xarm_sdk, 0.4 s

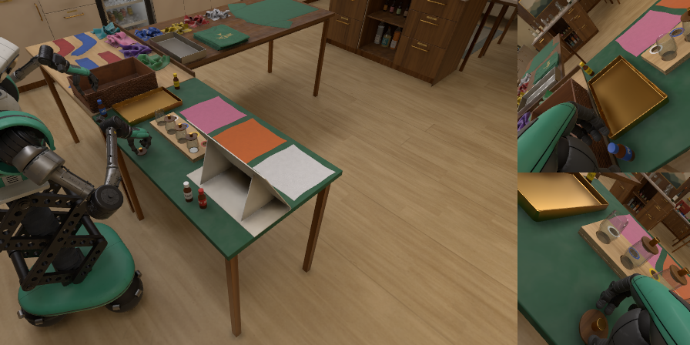R 447 -87 848, 0 0 -100, 97 26 0, 35, tips 15 22 124, 24 72 125, 6 72 126, -10 40 66, -21 39 59. L 404 271 992, 0 1 -100, -100 0 0, 41, tips 15 -19 124, 21 -75 125, 4 -75 125, -12 -76 122, -27 -78 110. Base. Camera 67 -1270 1792, 49 53 -69, 75 -67 2
right.set_servo_cartesian([446.7, -87.4, 847.8, 179.9, -0.1, 105.2])
right.set_gripper_position(314)
right.move_thumb(15.0, 21.7, 124.4)
right.move_index(24.2, 72.3, 125.5)
right.move_middle(6.0, 72.1, 125.7)
right.move_ring(-9.8, 40.5, 66.4)
right.move_little(-21.1, 38.9, 59.4)
left.set_servo_cartesian([403.5, 270.8, 992.3, -180.0, 0.6, -90.0])
left.set_gripper_position(367)
left.move_thumb(14.8, -18.7, 124.5)
left.move_index(20.9, -74.9, 125.4)
left.move_middle(4.2, -75.3, 125.1)
left.move_ring(-12.3, -75.8, 121.7)
left.move_little(-27.4, -77.7, 109.5)
base.move(0.0, 0.0, 0.0)

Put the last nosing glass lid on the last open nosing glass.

right.set_servo_cartesian([446.8, -87.5, 848.0, 179.9, -0.1, 105.2])
right.set_gripper_position(177)
right.move_thumb(15.1, 29.1, 124.4)
right.move_index(23.2, 62.1, 125.6)
right.move_middle(6.0, 61.8, 125.8)
right.move_ring(-9.9, 40.6, 66.4)
right.move_little(-20.8, 38.9, 59.4)
left.set_servo_cartesian([403.4, 270.7, 992.4, -179.9, 0.7, -90.0])
left.set_gripper_position(369)
left.move_thumb(15.5, -18.1, 124.2)
left.move_index(20.9, -74.2, 125.5)
left.move_middle(4.1, -75.2, 125.1)
left.move_ring(-12.4, -76.0, 121.6)
left.move_little(-27.4, -77.6, 109.5)
base.move(0.0, 0.1, 0.0)
